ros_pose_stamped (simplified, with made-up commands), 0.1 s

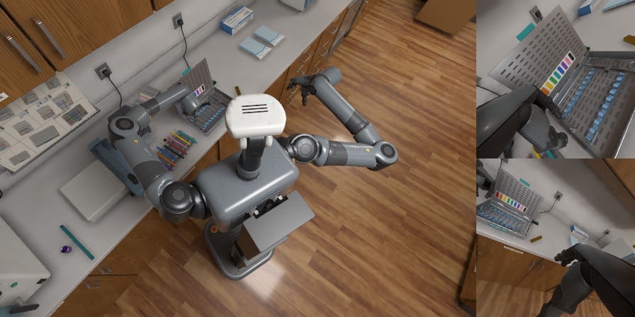R 345 -495 248, 0 0 -100, 100 0 0, 96, tips 17 -13 122, 29 106 123, 6 107 125, -18 107 121. L 583 -36 99, -11 0 -99, -99 3 11, 16, tips 17 -20 124, 25 -62 125, 6 -44 75, -13 -41 67. Base. Camera -150 187 1121, 36 -26 -90, -52 -85 4
right_pose: {position: {x: 0.3453, y: -0.4951, z: 0.2476}, orientation: {x: -0.707, y: -0.707, z: 0.000, w: 0.000}}
right_gripper: {position: 0.0960}
right_thumb: {thumb_x: 0.0168, thumb_y: -0.0127, thumb_z: 0.1219}
right_index: {index_x: 0.0291, index_y: 0.1060, index_z: 0.1235}
right_middle: {middle_x: 0.0056, middle_y: 0.1070, middle_z: 0.1246}
right_ring: {ring_x: -0.0180, ring_y: 0.1068, ring_z: 0.1211}
left_pose: {position: {x: 0.5832, y: -0.0363, z: 0.0989}, orientation: {x: 0.696, y: -0.716, z: -0.039, w: 0.041}}
left_gripper: {position: 0.0164}
left_thumb: {thumb_x: 0.0172, thumb_y: -0.0199, thumb_z: 0.1239}
left_index: {index_x: 0.0248, index_y: -0.0619, index_z: 0.1252}
left_middle: {middle_x: 0.0056, middle_y: -0.0437, middle_z: 0.0749}
left_ring: {ring_x: -0.0131, ring_y: -0.0406, ring_z: 0.0669}
base: {forward: 0.0000, left: 0.0000, turn_left: 0.000}

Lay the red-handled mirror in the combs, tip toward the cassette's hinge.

right_pose: {position: {x: 0.3453, y: -0.4953, z: 0.2475}, orientation: {x: -0.707, y: -0.707, z: 0.000, w: 0.000}}
left_pose: {position: {x: 0.5806, y: -0.0171, z: 0.0998}, orientation: {x: 0.664, y: -0.745, z: -0.047, w: 0.037}}
left_gripper: {position: 0.0059}
left_thumb: {thumb_x: 0.0171, thumb_y: -0.0309, thumb_z: 0.1239}
left_index: {index_x: 0.0251, index_y: -0.0603, index_z: 0.1253}
left_middle: {middle_x: 0.0056, middle_y: -0.0441, middle_z: 0.0755}
left_ring: {ring_x: -0.0134, ring_y: -0.0405, ring_z: 0.0670}
